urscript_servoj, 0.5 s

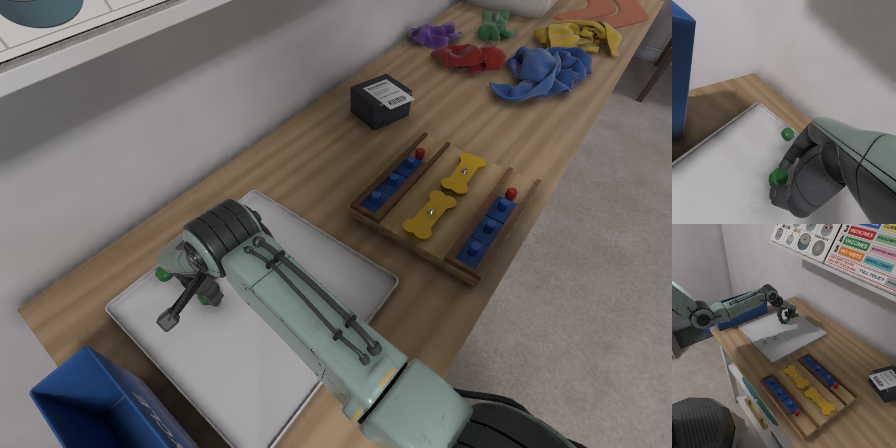R joints -3 25 73 4 -61 -7, 746 72 24, 0 0 -100, 99 17 0, 12, tips 19 34 148, 21 77 150, 8 52 81, -13 49 72. Torso joints 664. Base. Camera 362 101 573, 47 -42 -78, -69 -72 -3
servoj([-0.0586, 0.4372, 1.2685, 0.0758, -1.0681, -0.1303])
rq_move(228)
set_thumb([0.019, 0.034, 0.148])
set_index([0.021, 0.077, 0.150])
set_middle([0.008, 0.052, 0.081])
set_ring([-0.013, 0.049, 0.072])
set_torso([0.664])
set_base([0.000, 0.000, 0.0000])

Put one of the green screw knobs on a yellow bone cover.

servoj([-0.0211, 0.4308, 1.4478, 0.0991, -1.2415, -0.1627])
rq_move(255)
set_thumb([0.020, 0.045, 0.145])
set_index([0.021, 0.068, 0.147])
set_middle([0.008, 0.052, 0.076])
set_ring([-0.013, 0.051, 0.068])
